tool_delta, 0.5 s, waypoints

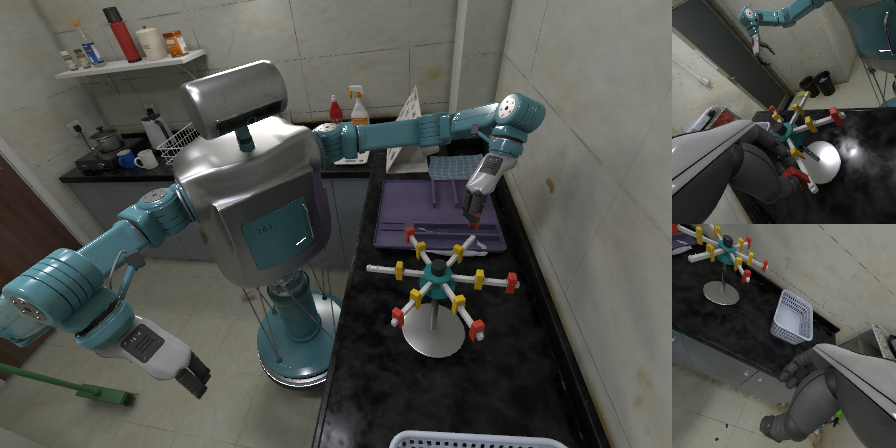R -310 454 235, -21 97 15, 86 26 -44, 52, tips 15 14 124, 21 80 125, 4 80 125. L 256 470 567, 0 100 0, 69 0 73, 10, tips 15 -34 124, 24 -59 125, 6 -59 125. Base. Camera 766, -9 62 78, 99 14 0

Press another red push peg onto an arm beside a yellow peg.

R500500500500500500501t500500500i500500500m500500500 L497493519500500505490t500494498i499503499m500503499 B500500500
